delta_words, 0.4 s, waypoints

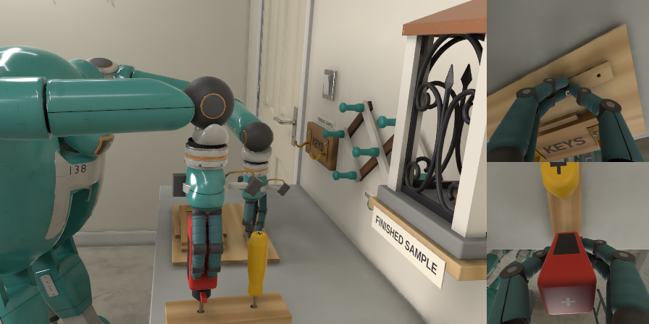R -48 311 601, -2 100 -1, 21 -1 -98, 38, tips 0 -29 146, 12 27 147, -12 27 147. L 42 434 1001, 0 100 2, -36 2 -93, 2, tips 0 10 146, 12 -8 146, -12 -10 147. Base. Camera 471, 1 25 97, 100 -4 0

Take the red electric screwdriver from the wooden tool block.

R up 7 ccw 1 close 18t500532485i500475491m500474491 L left 1 up 6 away 1 tipaway 0 close 2t500498500i500500500m500502499 B499500500
